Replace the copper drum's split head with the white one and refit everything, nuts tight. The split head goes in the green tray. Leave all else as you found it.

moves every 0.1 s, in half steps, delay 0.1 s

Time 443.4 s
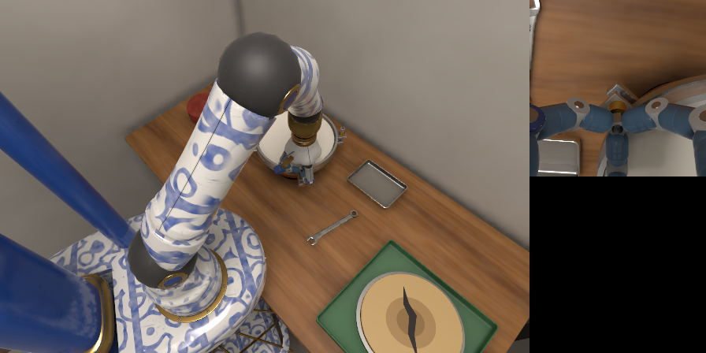C556 R510692372500600500490500600009t500488632i510507632m489506631e491567325

R498502499497618501500
R498504499498618499500
R498504499498616499500
R498504499497616501500e479500520
R498504499497616501500
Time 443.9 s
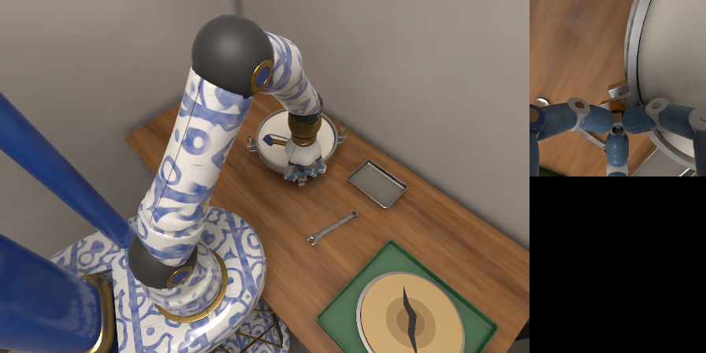C556 R510691372500600500580500561009t500488631i510507632m489506631e484566330

R499504497498618499500
R499504497498616499500
R499504497497618501500
R499504497497618501500
R499504497497614498500t500502499i496497498m505498498
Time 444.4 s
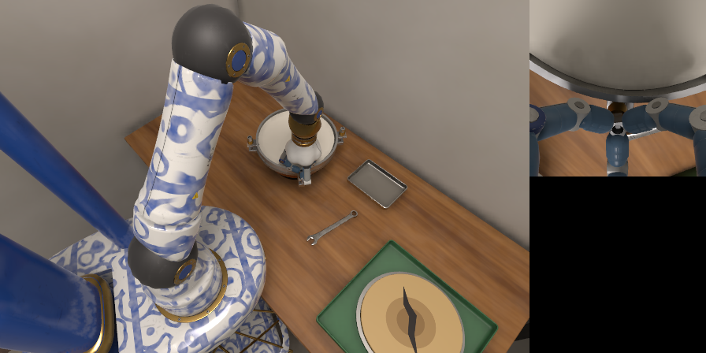C556 R511691372500600500589501455009t500488631i511507632m489506631e477566336

R499504497497600498500t500501499i498499499m502499499
R498504499498578499500t500499500i500501500m499500500
R498504499500544500500t500499500i501501500m499501500
Rt500498500i502501500m498501500
Rt500498500i502501500m498501500
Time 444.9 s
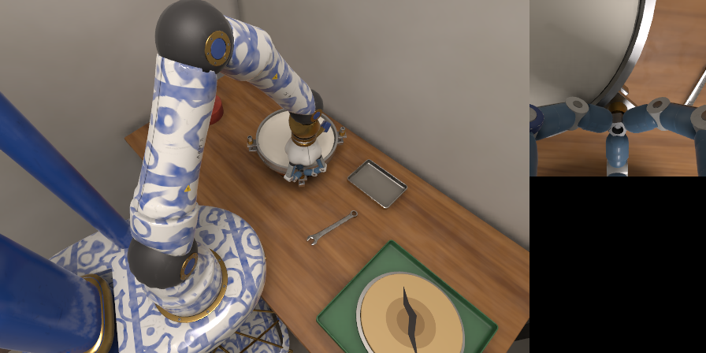C556 R511692372500600500528500404011t500486632i512507632m488507631e472566341

hold
R501500498500500500500
Rt500499500i501501500
R500500500500474500500t500499501m499501501
R500500500500426500500t500499501
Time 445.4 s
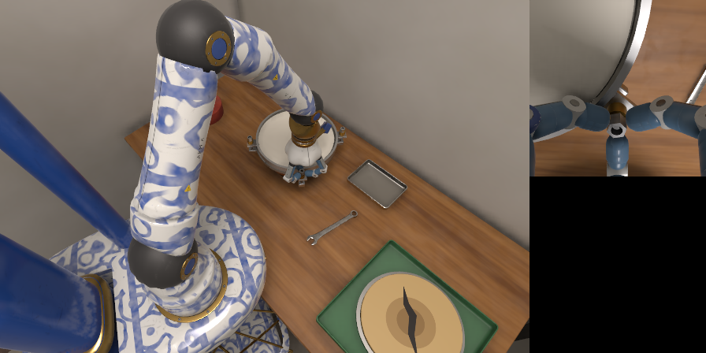C556 R511692372500600500528500404015t500484632i514508632m486508631e472567341

R500500500500392500500t500499501i501500501
R500498500502382501500
R498498499501382503500
R498500499502382501500
R500500500502384501500
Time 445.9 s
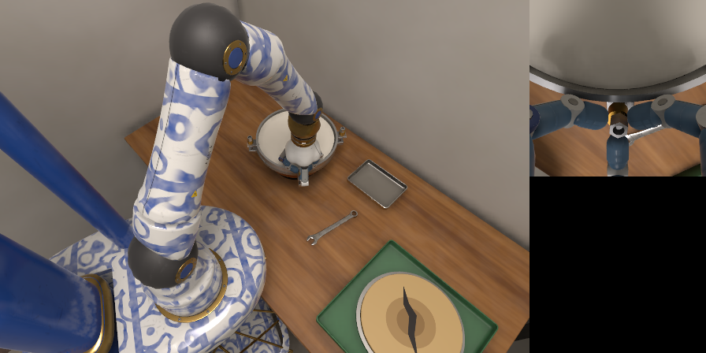C556 R510692372500600499597500476018t500483633i515509633m486508632e479566335

R500498500502384501500
R500498500502384501500
R500498500502382501500
R500500500502384501500
R500500500502384501500
